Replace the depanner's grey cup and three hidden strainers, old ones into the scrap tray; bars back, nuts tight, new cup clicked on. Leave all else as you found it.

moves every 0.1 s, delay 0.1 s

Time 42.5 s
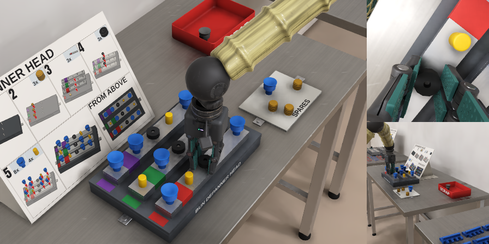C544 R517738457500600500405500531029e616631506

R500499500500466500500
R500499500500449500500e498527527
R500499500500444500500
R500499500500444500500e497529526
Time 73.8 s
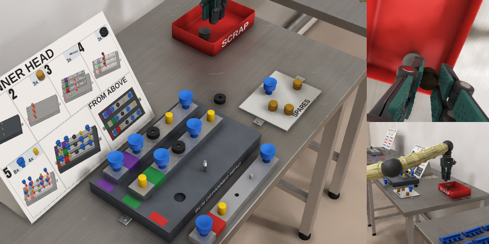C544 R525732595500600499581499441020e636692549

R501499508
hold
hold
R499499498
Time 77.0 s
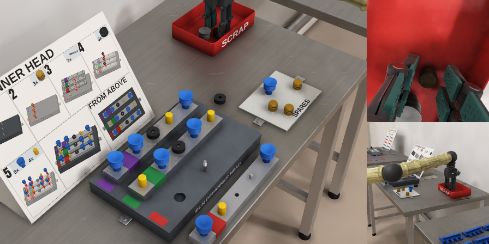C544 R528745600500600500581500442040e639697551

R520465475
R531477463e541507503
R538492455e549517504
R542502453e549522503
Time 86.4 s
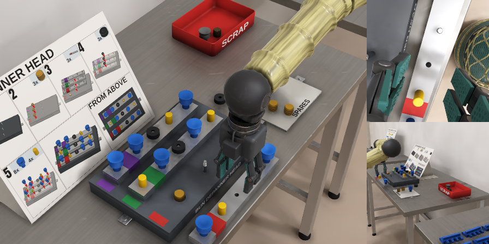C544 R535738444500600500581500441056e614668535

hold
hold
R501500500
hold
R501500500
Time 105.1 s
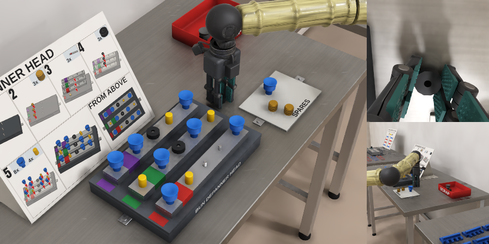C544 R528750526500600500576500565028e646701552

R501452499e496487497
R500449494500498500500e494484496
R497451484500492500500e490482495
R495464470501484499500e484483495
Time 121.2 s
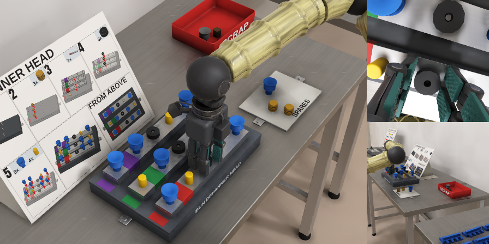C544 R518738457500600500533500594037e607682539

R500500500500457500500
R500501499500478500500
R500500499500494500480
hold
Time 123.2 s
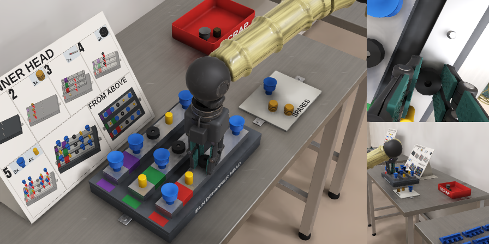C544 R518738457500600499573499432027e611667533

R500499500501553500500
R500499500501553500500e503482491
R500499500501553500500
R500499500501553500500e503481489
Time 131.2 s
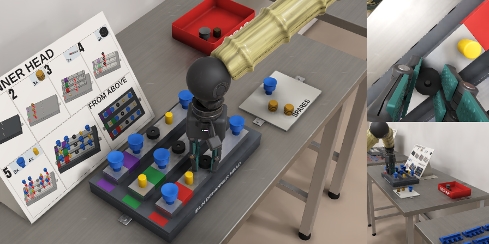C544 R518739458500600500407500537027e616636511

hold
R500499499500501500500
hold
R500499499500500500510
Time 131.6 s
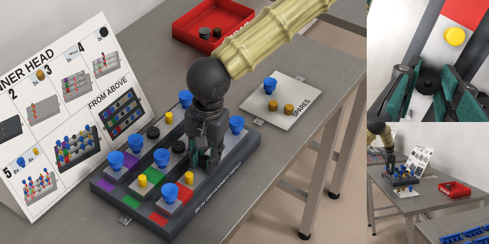C544 R518739458500600500411500545027e616634509

hold
hold
hold
R499500499500493500500e498506506
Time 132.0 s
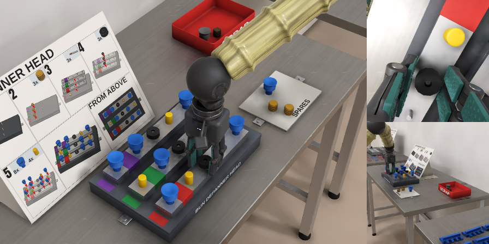C544 R518738457500600500411500545038e616634509

R500500499500472500500
R500501500500453500500e497525524
R500500501500445500500e496529526
R500500501500443500500e496528524
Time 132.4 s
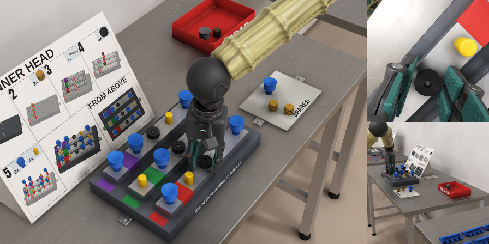C544 R518739457500600500401500487038e615643517

R500500500500444500500e496526520
R500501499500444500500e495525518
R500501500500445500500e495523515
R500500500500446499500e495522514
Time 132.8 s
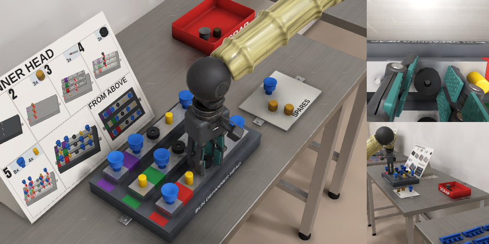C544 R518739457500600500436500424038e614654526

R500500499500447500500
R500500499500447500500e495520511
R500500500500446500500
R500500500500446500500e495519510
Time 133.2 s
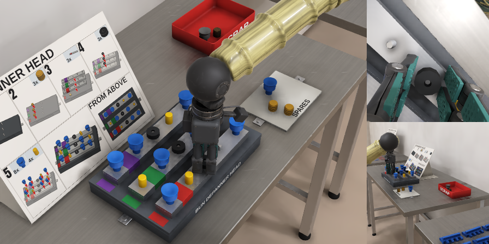C544 R518739457500600500520500402038e612662530

R500500500500446500500
R500500500500447500500e495517507
R500500499500447500500
R500500500500447500500e495517506
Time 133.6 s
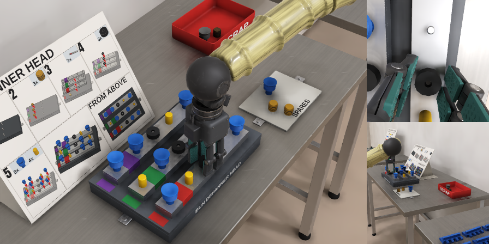C544 R518739457500600500585500447038e610669534

R500500500500446500500
R500501500500446500500e495516506
R500500499500447500500
R500500499500448500500e496515505
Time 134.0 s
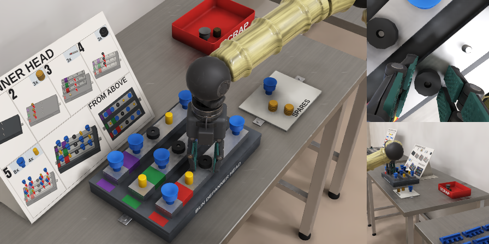C544 R518739457500600500597500524038e609676537

R500500499500448500500
R500500500500449500500e496514504
R500500500501448500500
R500500500500448500500e497513504
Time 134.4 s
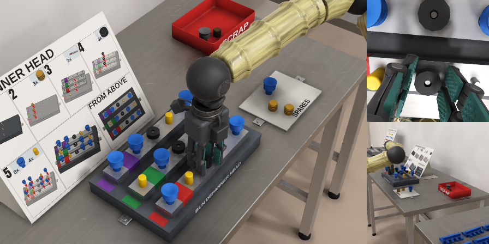C544 R518739457500600500552500585038e607681538

R500500499500449499500
R500500500500449499500e496512503
R500500499500449500500
R500500500500449500500e497512503
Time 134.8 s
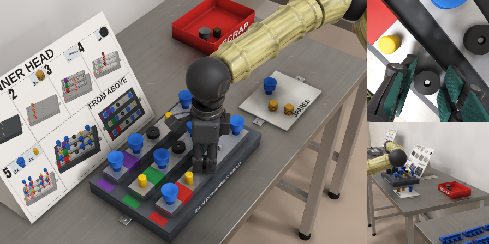C544 R518739457500600500478500598038e606686540

R500500500500460500500
R500500499500480500500
R500500499500495500480
hold
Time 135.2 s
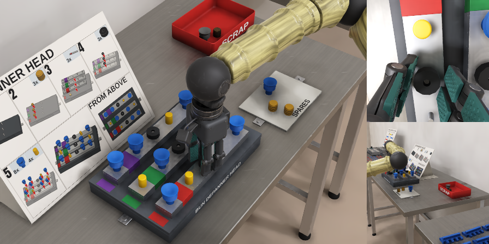C544 R518739457500600500444500583038e605688540

hold
hold
R500500500500512500500
R500500500500533500500e501496499
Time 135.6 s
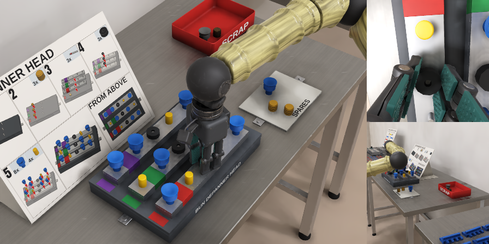C544 R518738457500600500450500587027e605688540

R500500500500547500500
R500500500500551500500e503489497
R500500500500552500500
R500500500500552500500e503489497
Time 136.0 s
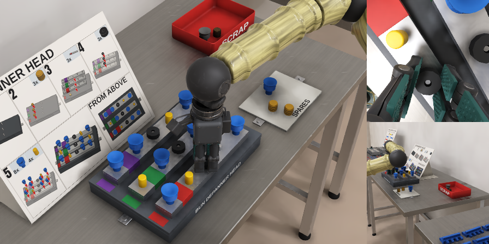C544 R518739457500600500511500599027e606684539

R500500500500551500500
R500500500500551500500e503489497
R500500500500551500500
R500500500500552500500e503489496
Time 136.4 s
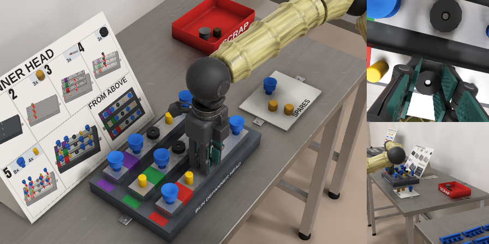C544 R518739457500600500577500564027e608678538

R500500500501553500500
R500500500501553500500e504486495
R500500500501553500500
R500500500501554500500e503485494
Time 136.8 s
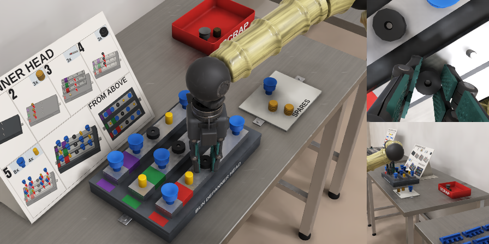C544 R518739457500600500599500490027e609673535

R500500500501554500500
R500500500501553500500e504484493
R500500500501553500500
R500500500501554500500e502483491
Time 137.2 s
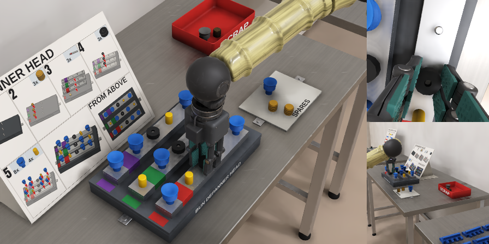C544 R518739457500600499553499415027e611666532

R500500500501554500500
R500500500501554500500e503481490
R500500499501554500500
R500500499501553500500e503479487
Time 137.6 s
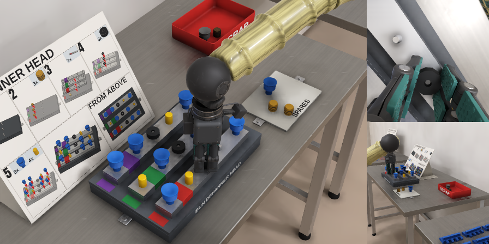C544 R518739457500600499476499403027e613658528

R500500499501554500500
R500500499500555500500e503478485
R500500499500556500500e503479485
R500500499500557500500
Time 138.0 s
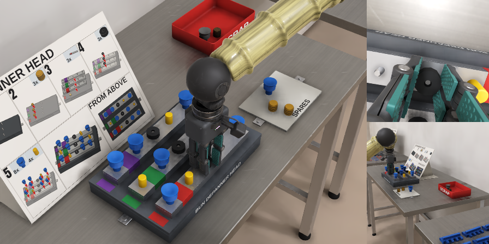C544 R518739457500600500420500440027e614649522

R500500499500557500500e504474479
R500499499500540500500
R500499499500519500500
R500499499500508500500
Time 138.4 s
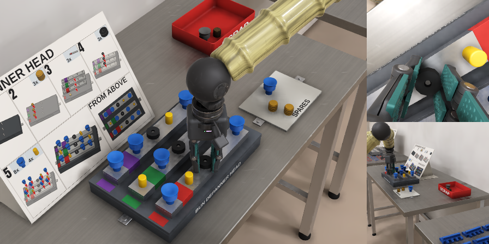C544 R518739457500600500400500498028e615642517

hold
R500499499500505500510
hold
hold
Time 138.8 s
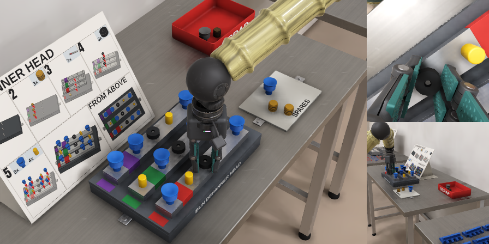C544 R518739457500600500400500500038e615641516

hold
hold
R499490500
R499477500e507496499
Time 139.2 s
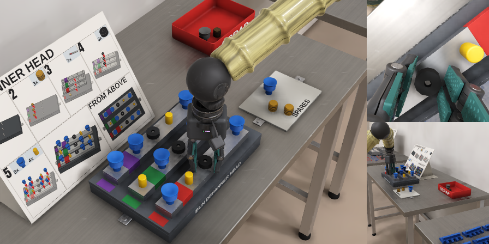C544 R517737458500600500400500503038e616641516

R493468504500505500500e506494497
R484467512500512500500e502492492
R473477519500519500500e493492489
R468493522500524500500e484495488
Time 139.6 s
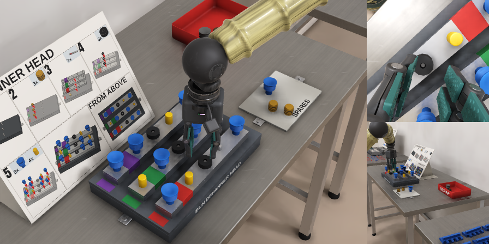C544 R513725461500600500401500515038e617638513

R472506519500520499500e482498491
R482512513500513500500e486501495
R492509506501506501500e493501498
hold
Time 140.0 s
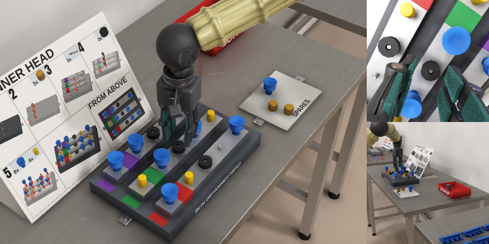C544 R502728468500600499408501539038e611638510

hold
R500500500500500500500
hold
R500507500
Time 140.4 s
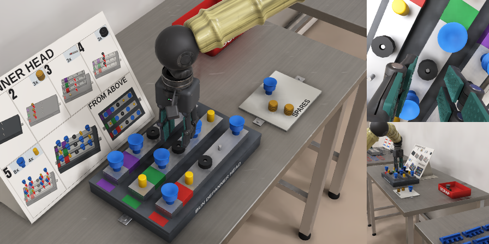C544 R502728468500600500408500540038e611638510

R500515500
R500519501
R500518500e495506504
R501515500
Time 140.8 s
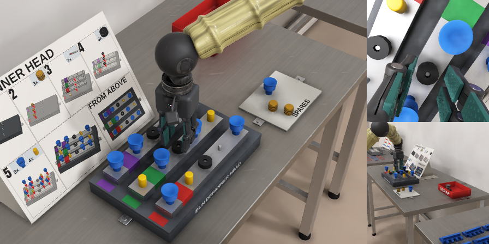C544 R502734469500600500408500540038e609639511

R500512500
R500507499
hold
hold
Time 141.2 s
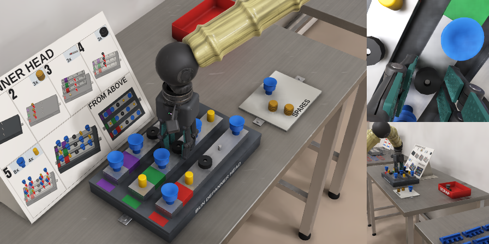C544 R502739469500600500408500540038e608640512

hold
R500500500500500500479
hold
hold
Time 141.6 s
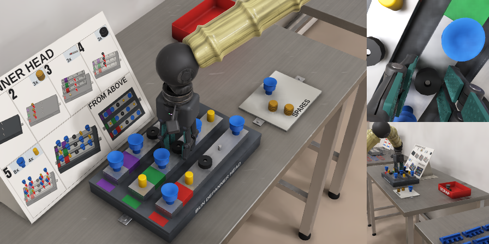C544 R502739469500600500408500540028e608640512

hold
R500500500500499500500
R500500500500481500500e500510509
R500500500500458500500e499520518
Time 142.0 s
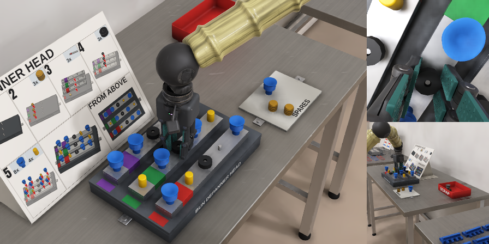C544 R502739469500600500402500521028e608642513

R500500500500447500500e499524522
R500500500500445500500e498525521
R500500500500445500500
R500500500500446500500e498522516
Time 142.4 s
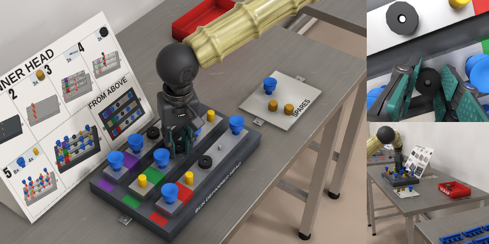C544 R502739468500600500418500443028e607651521

R500500500500445500500
R500500500500446500500e497522514
R500500500500446499500
R500500501500446499500e497520511
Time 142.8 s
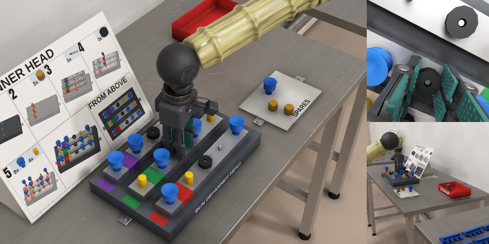C544 R502739468500600500475500403028e606660527

R500500501500446500500
R500500501500445500500e497518509
R500500501500446500500e496518509
R500500501500448500500
